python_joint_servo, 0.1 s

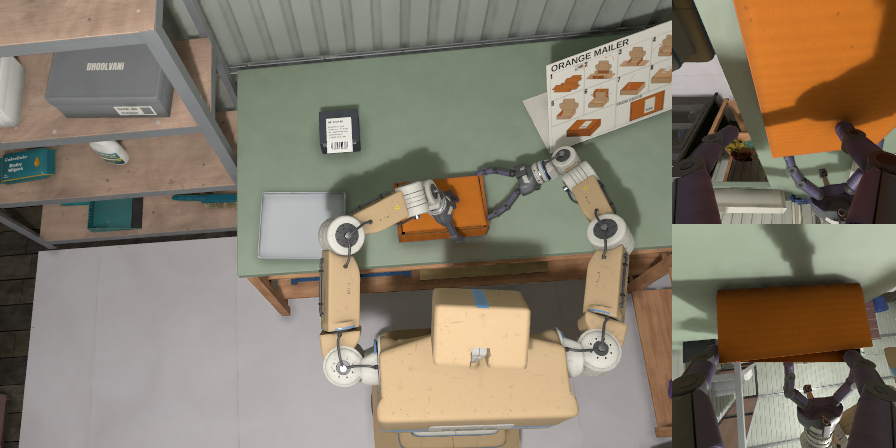R joints 90 22 -123 43 2 74 -9, 520 -120 858, -16 87 -46, -98 -11 14, 126, tips 0 -71 146, 0 71 146. L joints 113 4 -113 79 -43 27 1, 441 -35 879, -1 -46 -89, 100 4 -3, 101, tips 0 62 146, 0 -56 147. Torso joints 387. Base. Camera -140 165 2620, 32 8 -94, -3 -100 -9
right.servo_j([1.566, 0.392, -2.140, 0.747, 0.040, 1.296, -0.158])
right.gripper.move(0.126)
right.move_thumb(0.000, -0.071, 0.146)
right.move_index(0.000, 0.071, 0.146)
left.servo_j([1.970, 0.066, -1.964, 1.385, -0.745, 0.474, 0.013])
left.gripper.move(0.101)
left.move_thumb(0.000, 0.062, 0.146)
left.move_index(0.000, -0.056, 0.147)
torso.move(0.387)
base.move(0.000, 0.000, 0.000)

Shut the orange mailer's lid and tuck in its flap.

right.servo_j([1.617, 0.449, -2.184, 0.829, 0.031, 1.254, -0.160])
right.move_thumb(0.000, -0.078, 0.144)
right.move_index(0.000, 0.077, 0.144)
left.servo_j([2.000, 0.211, -1.930, 1.620, -0.706, 0.418, 0.094])
left.gripper.move(0.103)
left.move_thumb(0.000, 0.063, 0.145)
left.move_index(0.000, -0.057, 0.147)
